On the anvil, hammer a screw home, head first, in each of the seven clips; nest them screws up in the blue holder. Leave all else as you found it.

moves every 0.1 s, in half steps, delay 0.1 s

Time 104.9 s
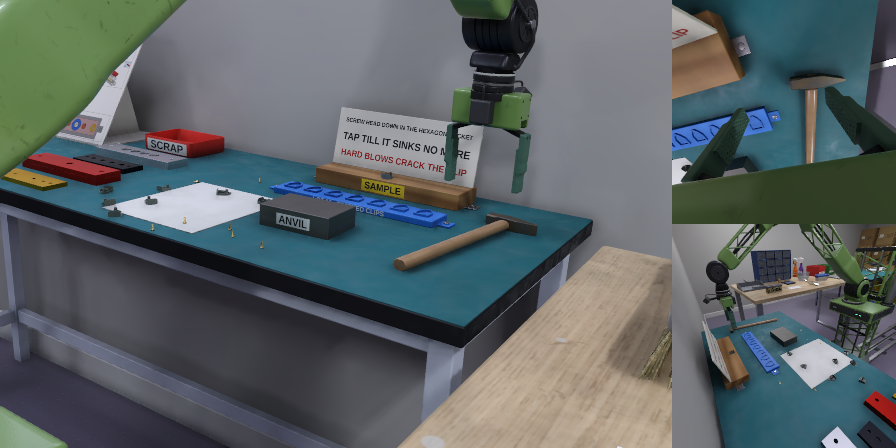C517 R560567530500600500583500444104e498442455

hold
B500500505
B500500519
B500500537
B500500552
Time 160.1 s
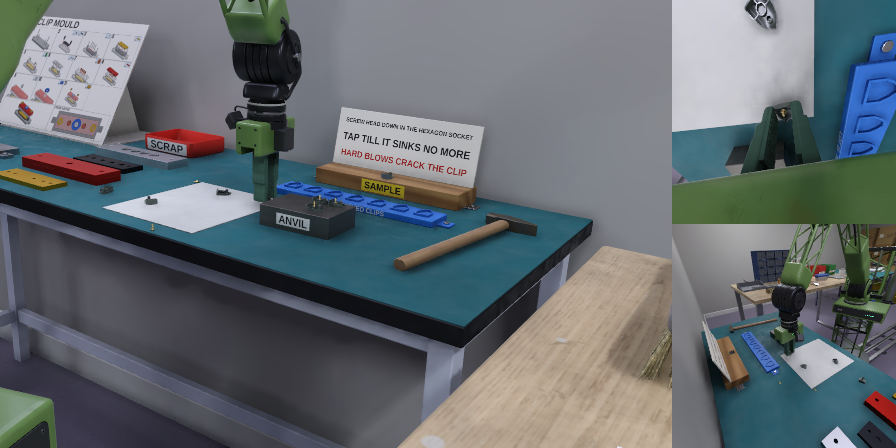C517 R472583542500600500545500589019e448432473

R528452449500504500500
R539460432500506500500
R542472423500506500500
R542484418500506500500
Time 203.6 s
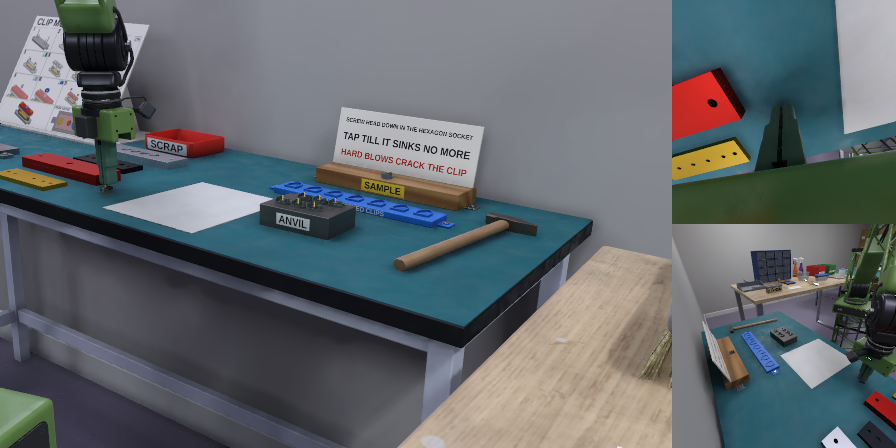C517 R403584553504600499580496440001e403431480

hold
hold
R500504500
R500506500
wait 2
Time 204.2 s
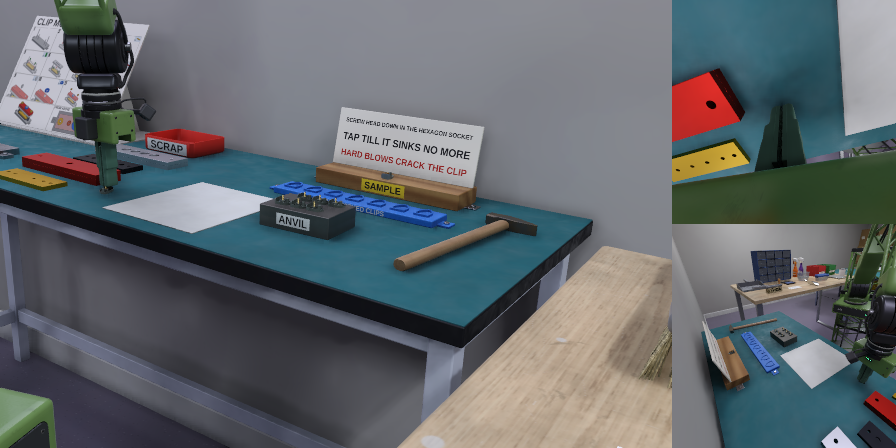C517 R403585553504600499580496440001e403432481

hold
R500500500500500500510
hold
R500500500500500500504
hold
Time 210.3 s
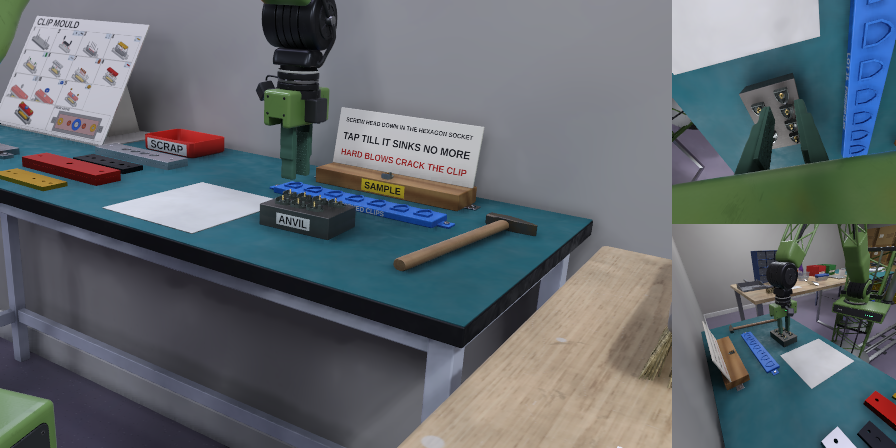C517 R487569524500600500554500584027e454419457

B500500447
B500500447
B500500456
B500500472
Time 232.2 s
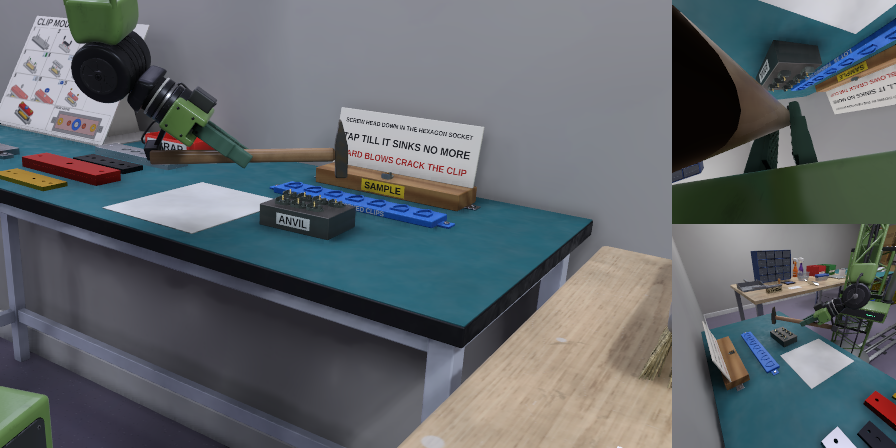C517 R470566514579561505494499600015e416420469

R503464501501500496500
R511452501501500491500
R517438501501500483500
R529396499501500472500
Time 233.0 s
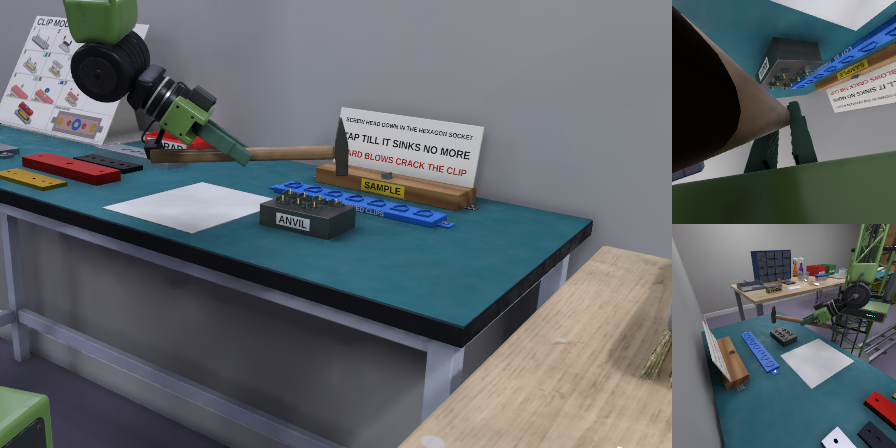C517 R470565514580560505494500600015e416420468

R502470499501500496500
R511452501501500491500
R506442513501500485500
R496400533501500472500
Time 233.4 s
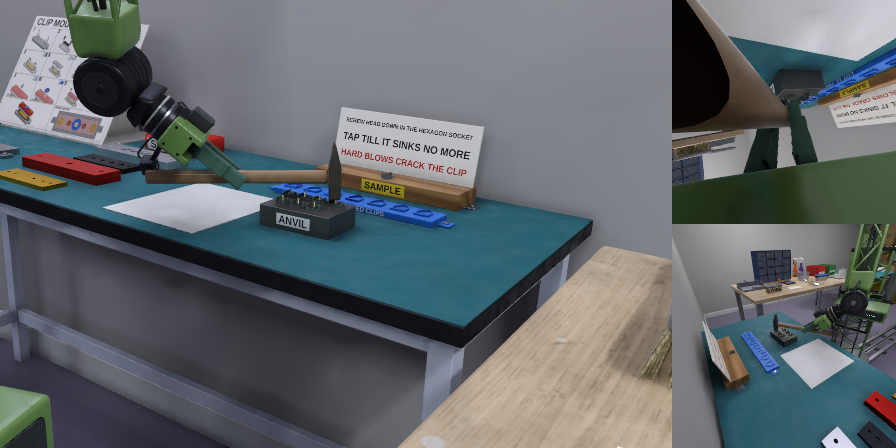C517 R469568515579562505494500600015e416421470

R490392539501500470500
R493438523
hold
R500498500501500497500
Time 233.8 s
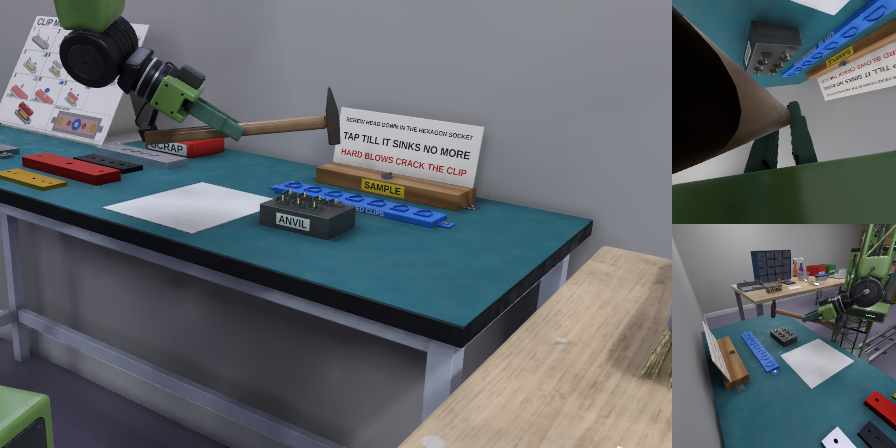C517 R468550521587549505494500600015e411416464

R500500500
R500498500
R487544492499500509500
R460642475497500530500
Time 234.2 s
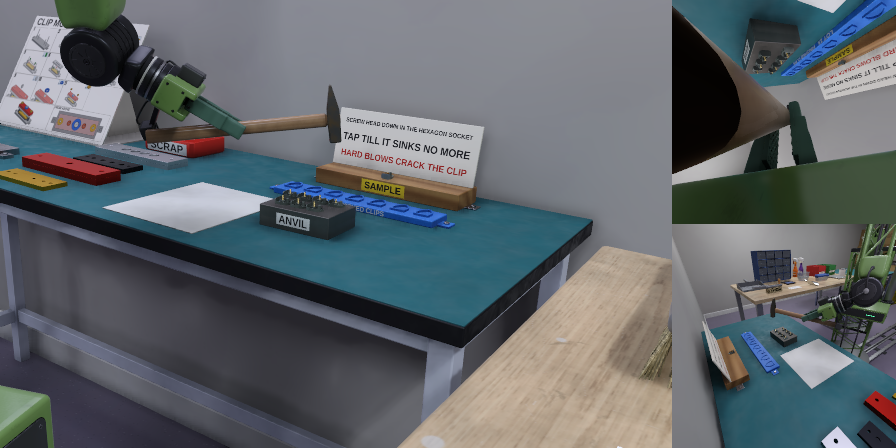C517 R468550521587549505494500600015e411416464

R457658472499500534500
R482560489499500511500
R501470504501500496500
R509452510501500491500
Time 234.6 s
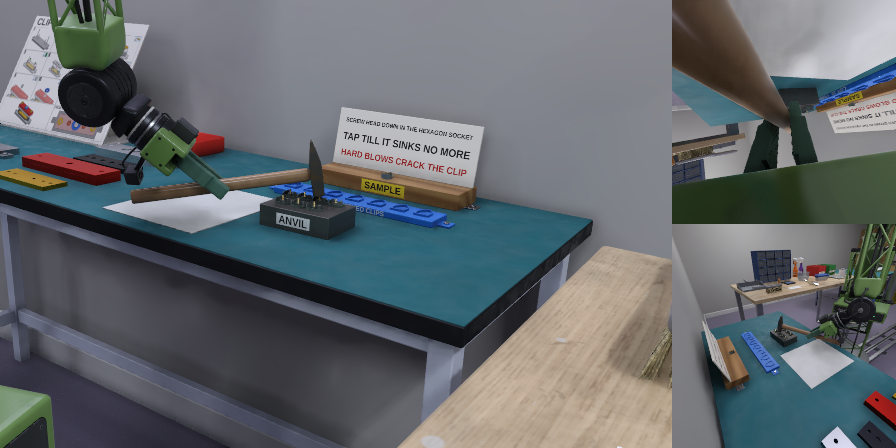C517 R462573517578562505494500600015e411425474

R517438507501500485500
R528402501501500472500
R518438496501500483500
R480584496498500520500
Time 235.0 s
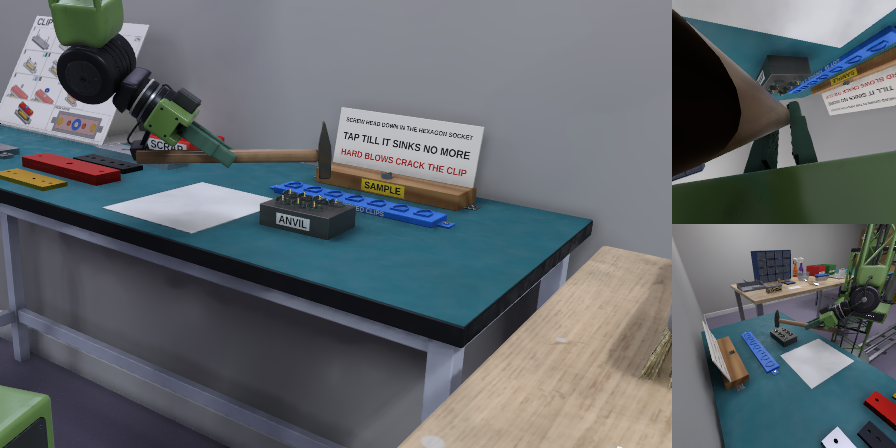C517 R466557518585553505494500600015e411418467

R464648499496500533500
R484562503498500513500
R501470502501500496500
R509450501501500491500
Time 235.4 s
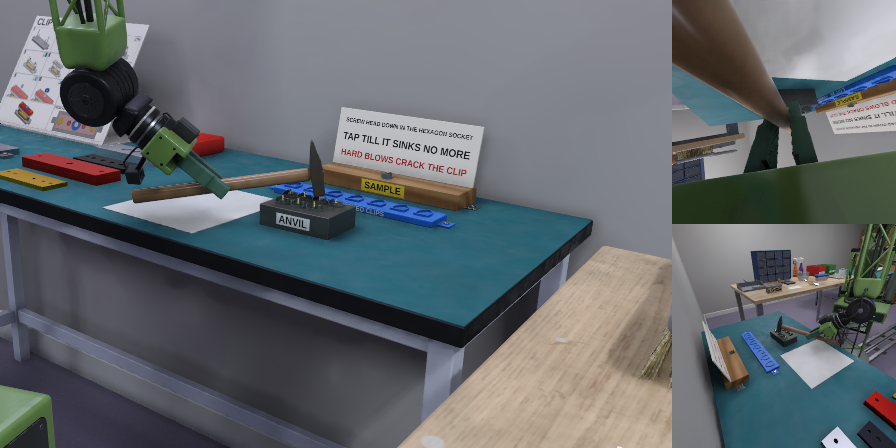C517 R462573518578563504494501600015e411425474

R515444501501500483500
R528402497501500472500
R516440497501500483500
R480584496500500519500
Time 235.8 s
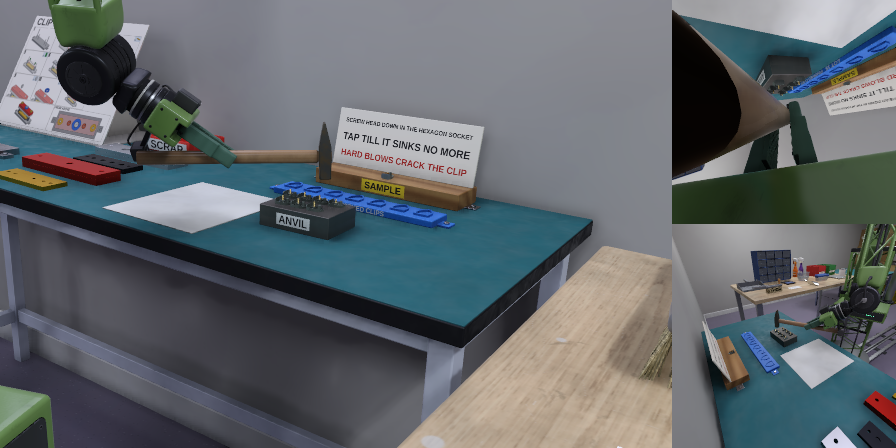C517 R466557518585553505494500600015e411419467

R465648501499500534500
R484562501498500513500
R501470502501500496500
R509452503501500491500
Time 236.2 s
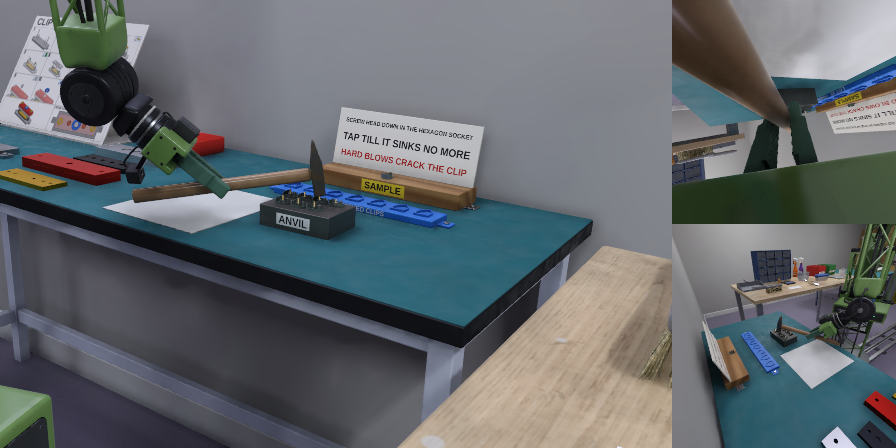C517 R462573518578563504494500600015e411425474

R517440501501500485500
R527400499502500474500
R516440497501500483500
R480586496498500520500
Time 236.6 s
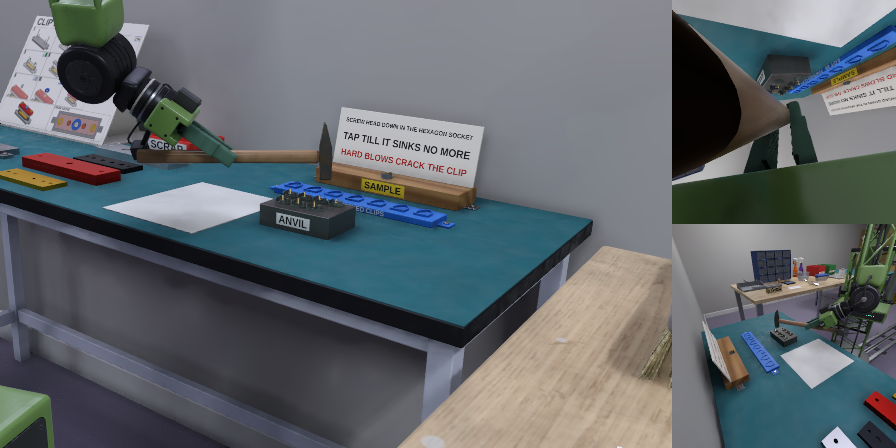C517 R466557518584554505494500600015e411418466

R465650501496500533500
R484560501498500513500
R501472502501500496500
R509452501503500491500
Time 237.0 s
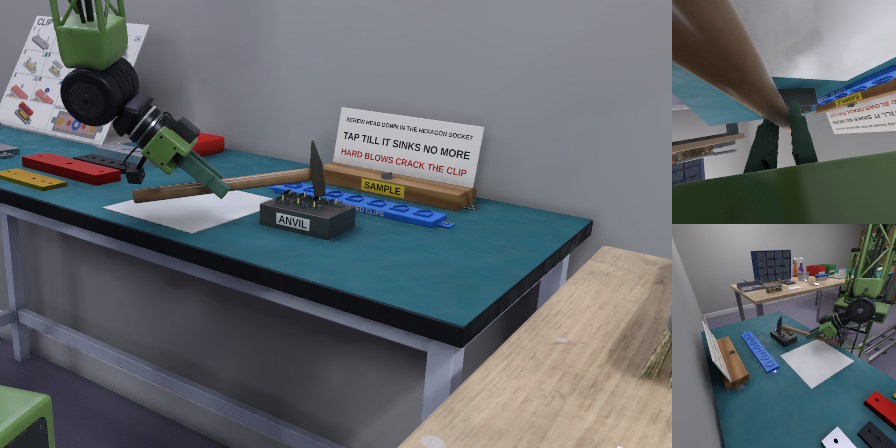C517 R462573518578563504494501600015e411425473

R515442501501500485500
R527400498501500472500
R518440496501500483500
R479586499498500520500
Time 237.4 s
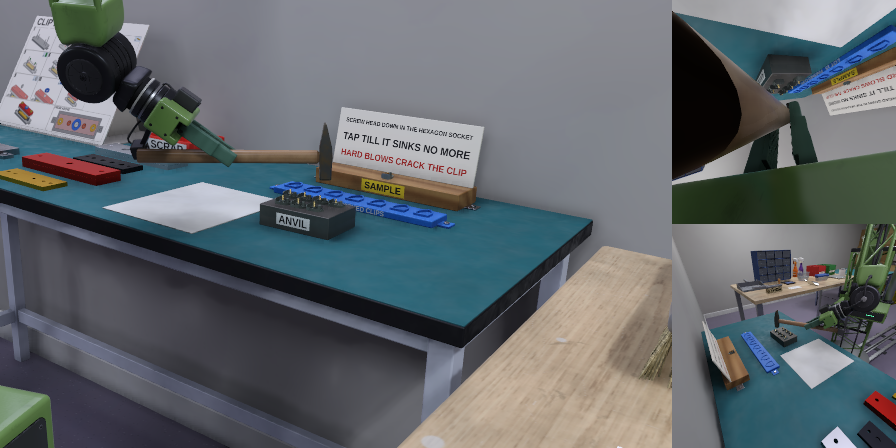C517 R466557518584553505494500600015e411418466

R466648501498500532500
R482564502499500511500
R501470502501500496500
R509450501501500491500
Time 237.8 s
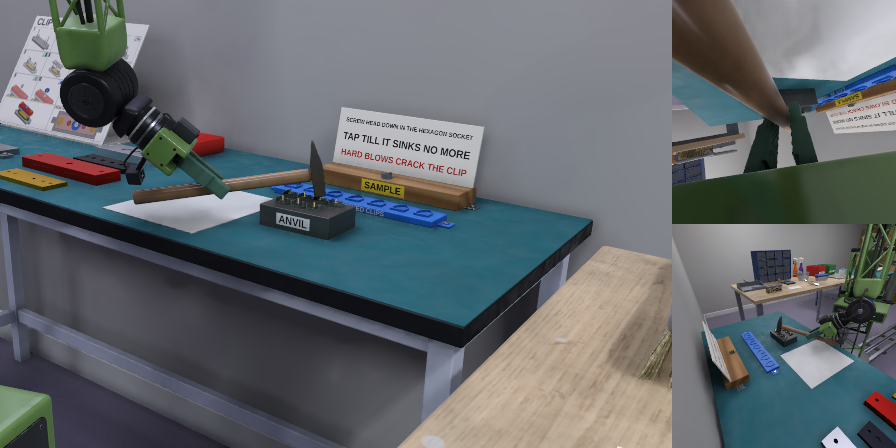C517 R462573518578562504494500600015e411425474

R517442501501500485500
R527400499502500474500
R516440497501500483500
R480584496498500520500
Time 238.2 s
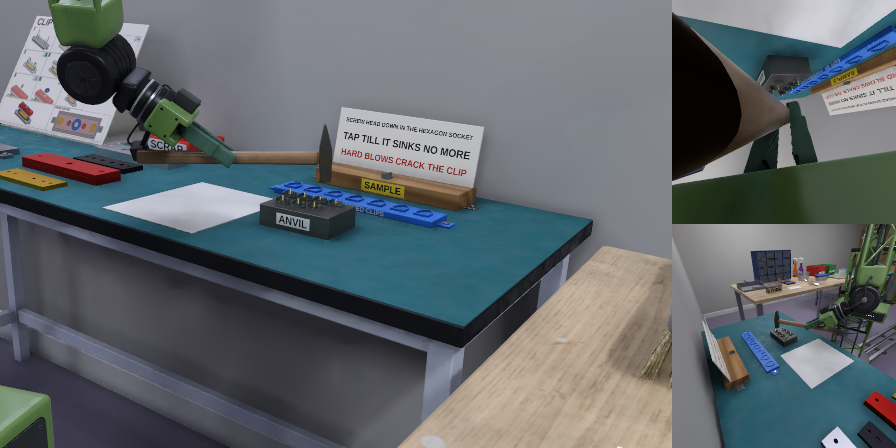C517 R466557518584553505494500600015e411418466

R465650503496500533500
R484560501498500513500
R501474502501500496500
R509450501501500491500
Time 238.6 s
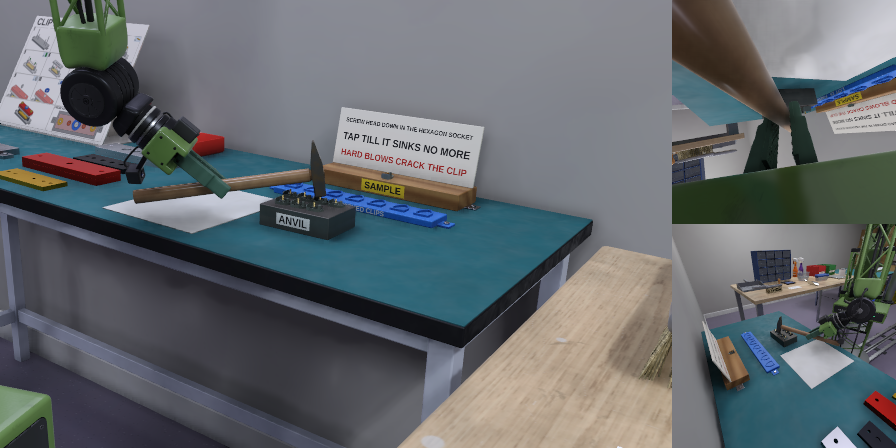C517 R462573518578563504494501600015e411425474

R515442501501500485500
R528398497502500474500
R518440498501500483500
R480586496500500519500
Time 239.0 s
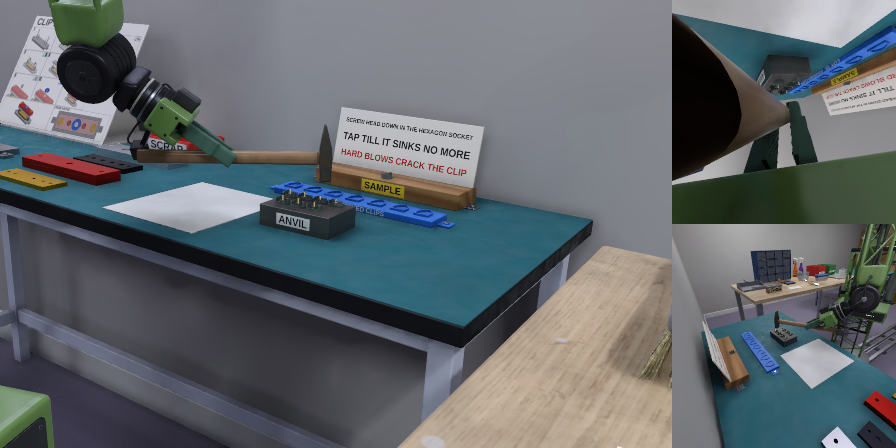C517 R466557518584554505494500600015e411418466

R463650502498500532500
R484562501497500511500
R501472502501500496500
R509452501501500491500
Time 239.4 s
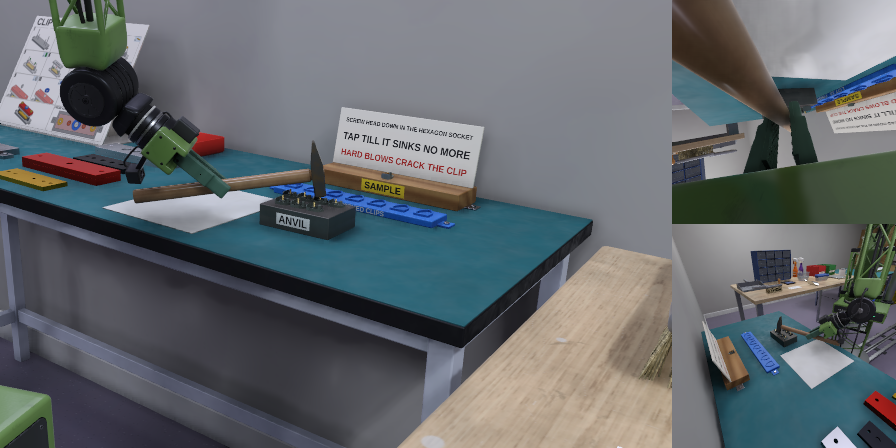C517 R462573518578562504494501600015e411425474

R515440501501500485500
R527400499502500474500
R518440496501500483500
R480586496498500520500
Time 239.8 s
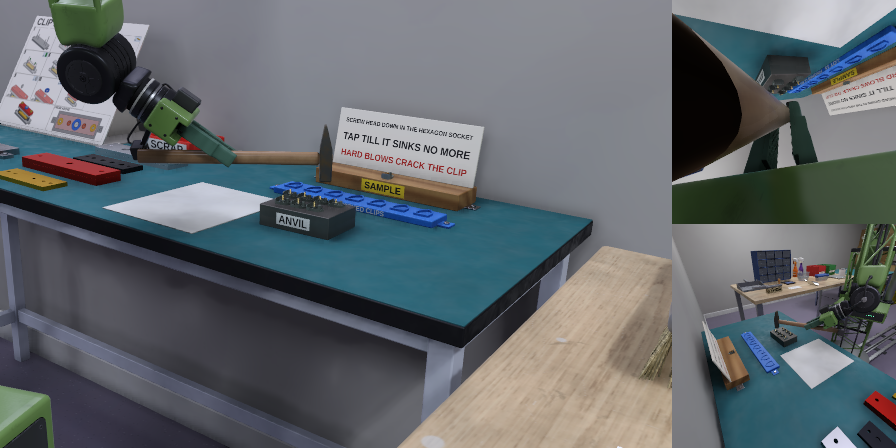C517 R466557518584553505494500600015e411418466

R465650501496500533500
R484562501500500513500
R500474500503500495500
R509450501501500491500
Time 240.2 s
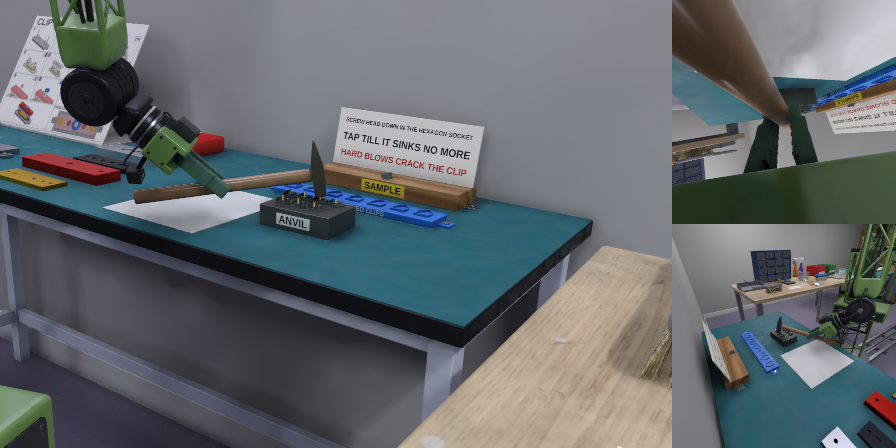C517 R462573518578563504494500600015e411425474

R505438515499500485500
R497400535501500472500
R492396540503500470500
R495440525
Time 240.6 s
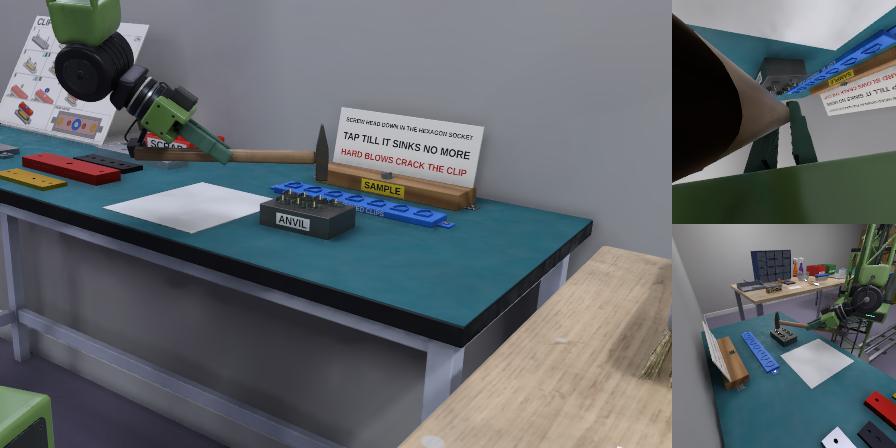C517 R463557521584553505495500600015e408419468

R500482506
hold
hold
R470600480498500520500
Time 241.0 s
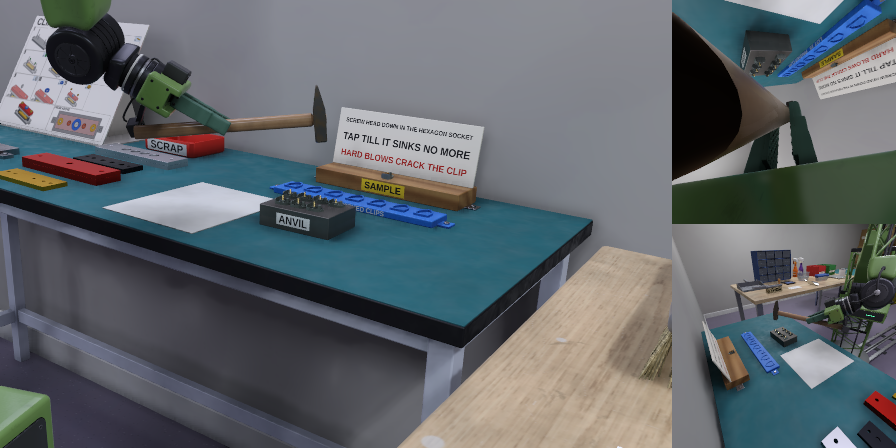C517 R462550524588548505494500600015e407418466

R446680465497500537500
R465616482498500520500
R497494499501500497500
R509452508501500491500
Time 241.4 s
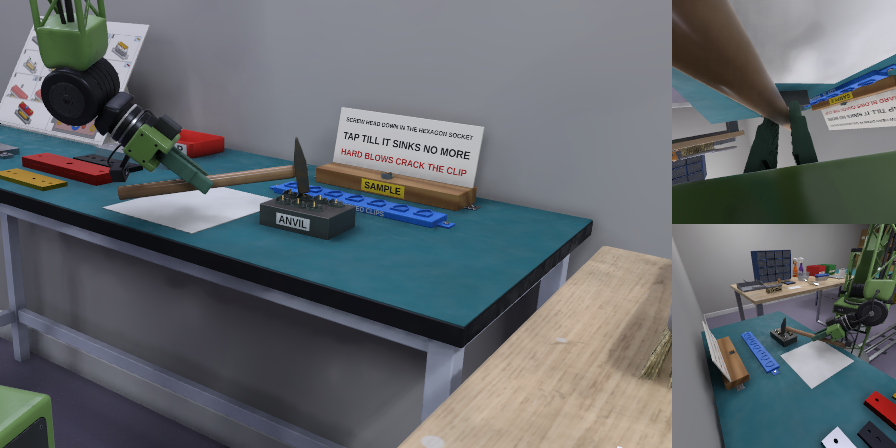C517 R456573520580560504494500600015e405426475

R513452508500500487500
R523416505501500479500
R528400495502498474500
R496520493501500504500
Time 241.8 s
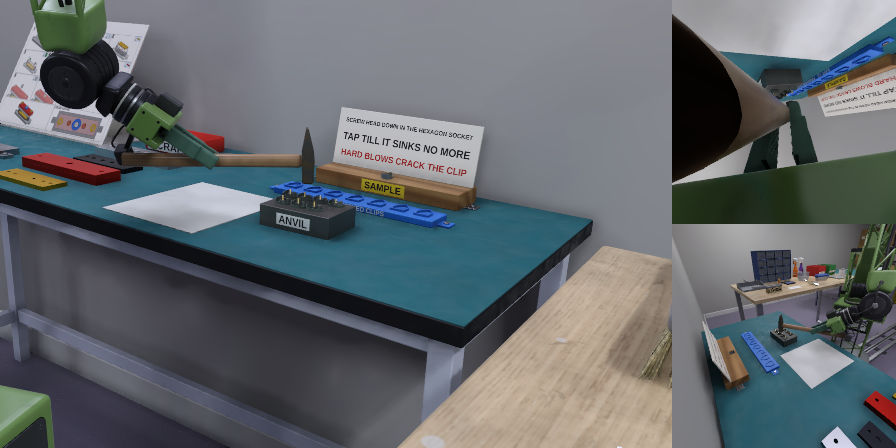C517 R459559522585553505494500600015e405421470

R466648499499500534500
R474612504497500522500
R496498501499500498500
R504452501501500491500
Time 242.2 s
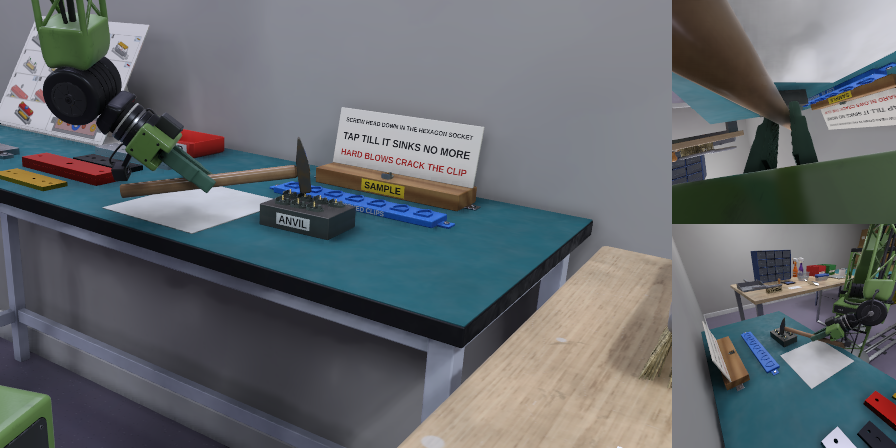C517 R456573521580560505494500600015e406427476

R513450500501500489500
R521418501501500479500
R527402498502500474500
R495522497499500504500
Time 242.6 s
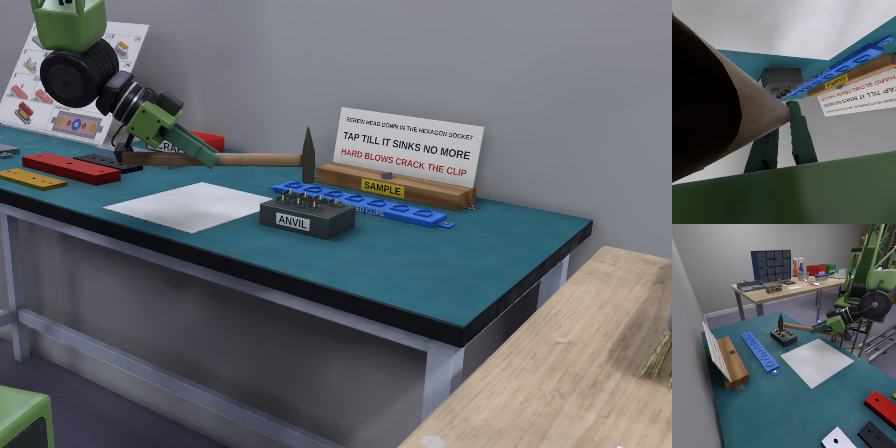C517 R459559521585553505494500600015e405421469

R466648499496500533500
R473610502
R496496501502500499500
R508448499504500492500
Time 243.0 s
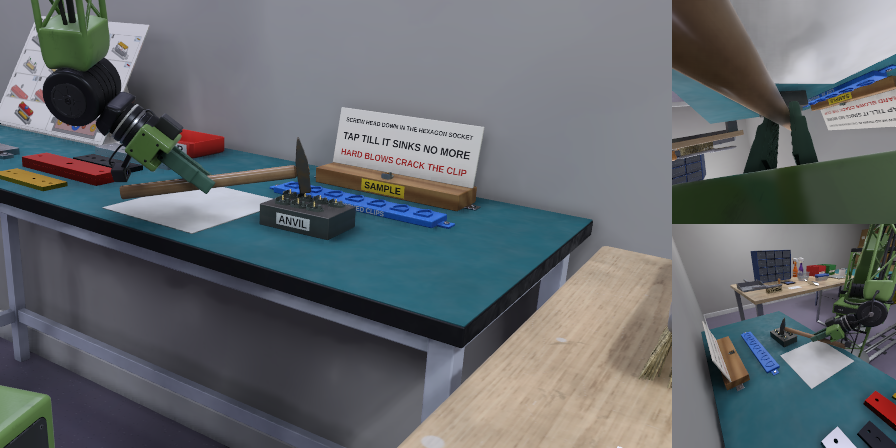C517 R456573521580560504494501600015e406427476

R511452503500500487500
R521420501501500477500
R527400498502500474500
R497520497499500504500
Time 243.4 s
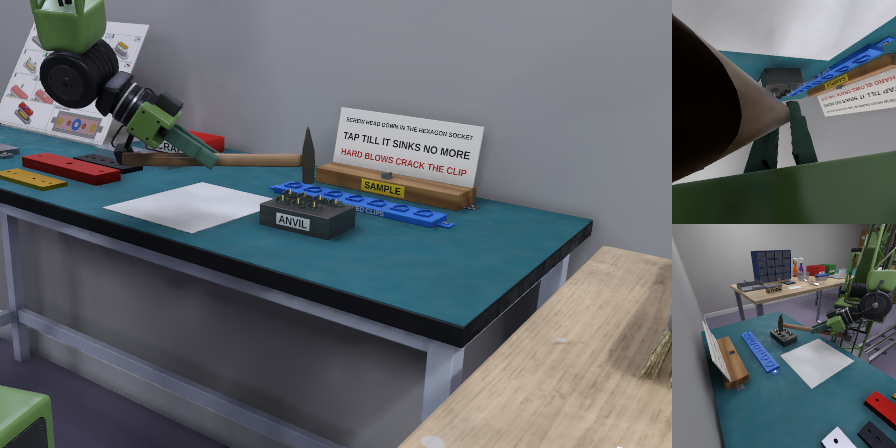C517 R459559522585553505494500600015e405421470

R466646499497500535500
R473612502497500522500
R496498499501500497500
R506452500501500491500
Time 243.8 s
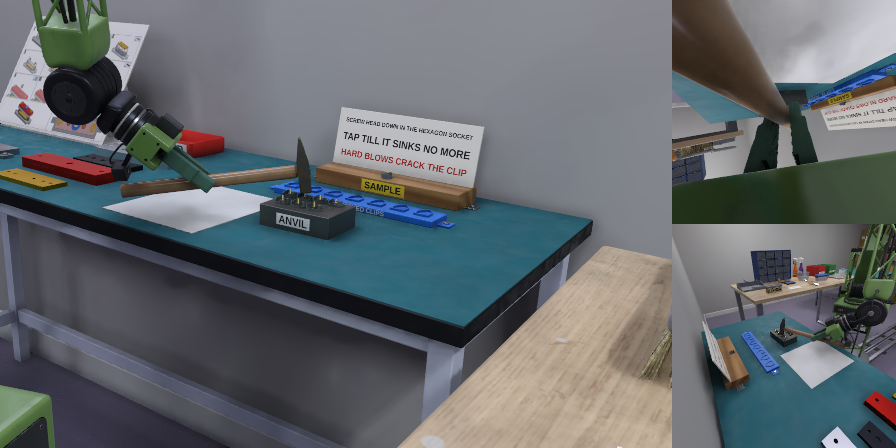C517 R456573521580560504494501600015e406427476

R513450502501500489500
R521416499501500479500
R526402496502500474500
R495522497501500504500
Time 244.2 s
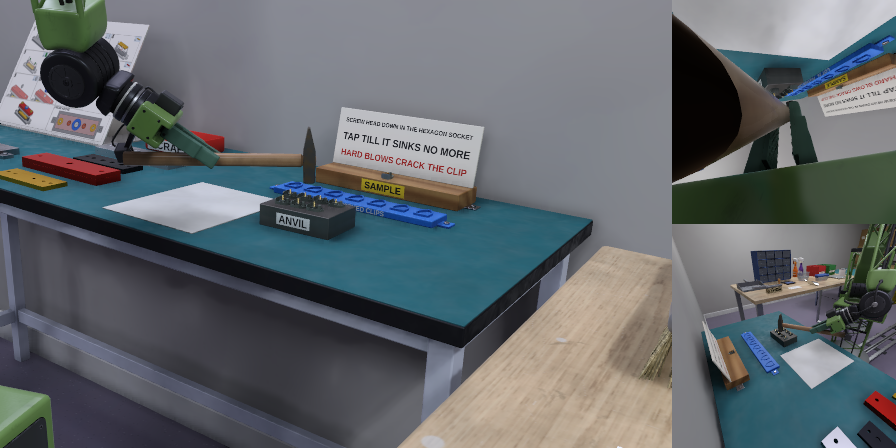C517 R459559521585553505494500600015e405421469

R466648501499500534500
R473610502497500522500
R496498501499500498500
R506450500501500491500
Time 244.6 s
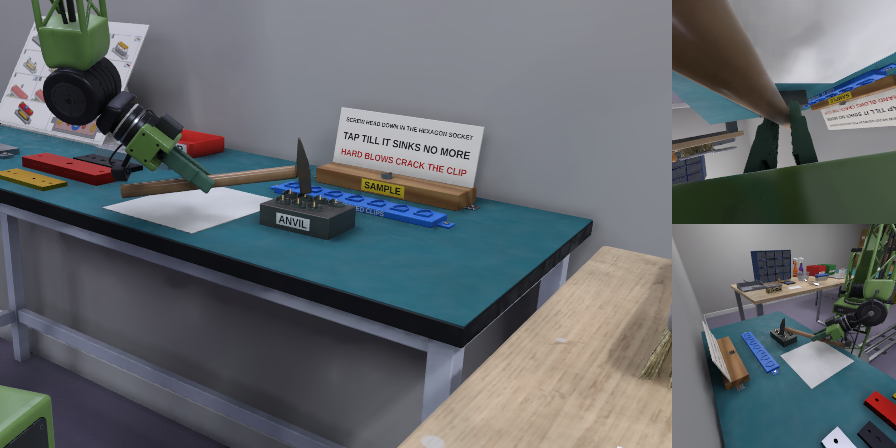C517 R456573521580560505494500600015e406427476

R511452503500500487500
R523416501501500479500
R527402498502500474500
R496522495501500504500
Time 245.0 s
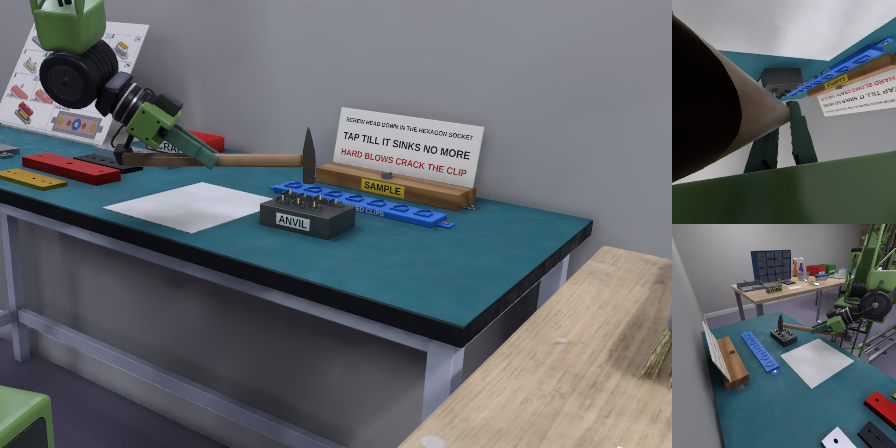C517 R459559521585553505494500600015e405421469

R464648499497500535500
R475608502497500524500
R496498501499500498500
R506452500501500491500
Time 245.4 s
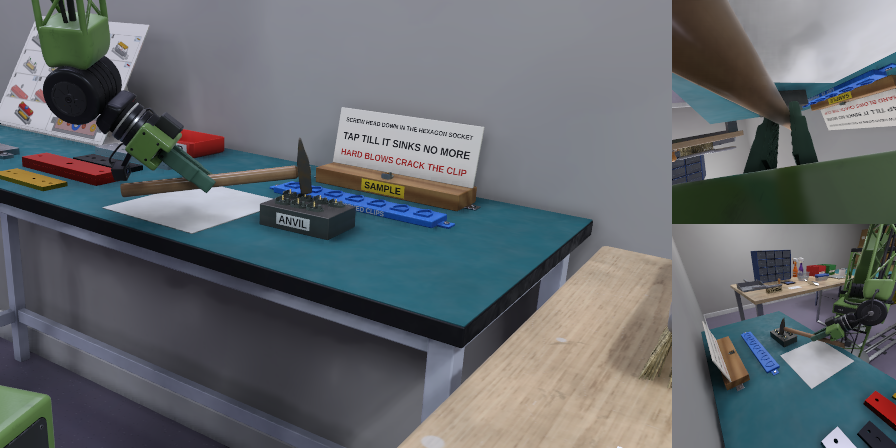C517 R456573521579561505494500600015e406426475

R511454501502500487500
R523416499501500479500
R525402498502500474500
R497520497499500504500
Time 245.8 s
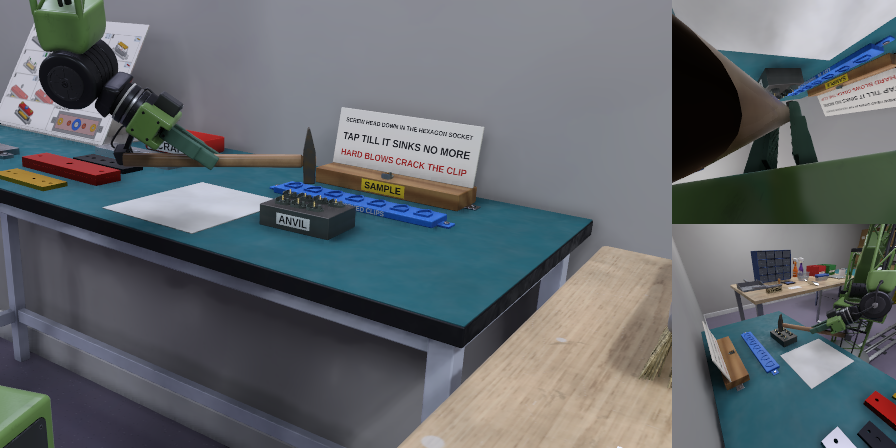C517 R459559521585553505494500600015e405421469

R466648501497500535500
R476608504
R496500499501500497500
R504452501501500491500
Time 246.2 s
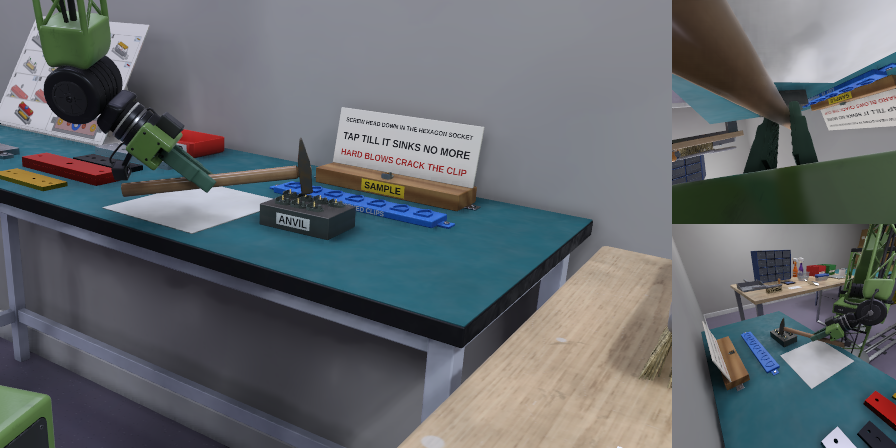C517 R456572521579561505494500600015e406426475

R511452503500500487500
R523416499501500479500
R527402498502500474500
R495522497501500504500
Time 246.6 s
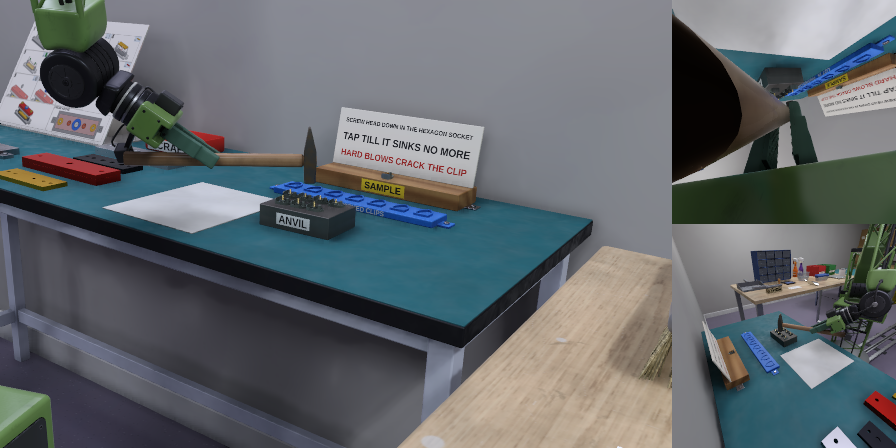C517 R459559521585553505494500600015e406421469

R464652499498500532500
R473610502
R496496501499500498500
R507450502501500491500
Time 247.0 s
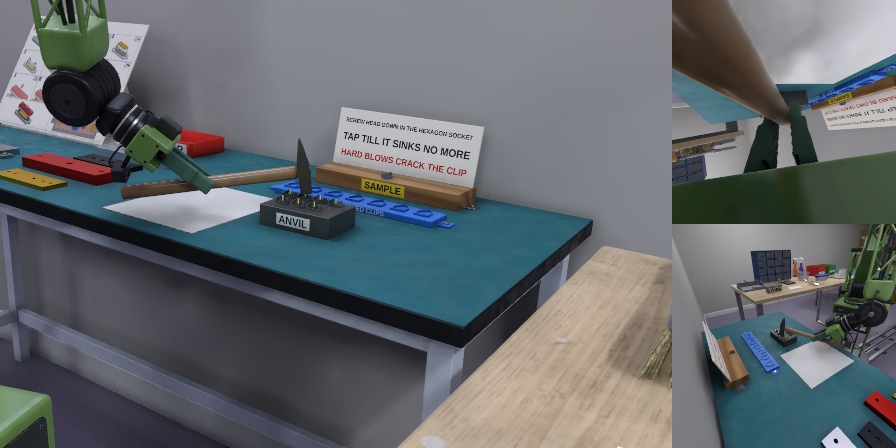C517 R456573521580560505494500600015e406427476

R509452508501500489500
R500416525501500479500
R490384541503500470500
R490420533501500477500
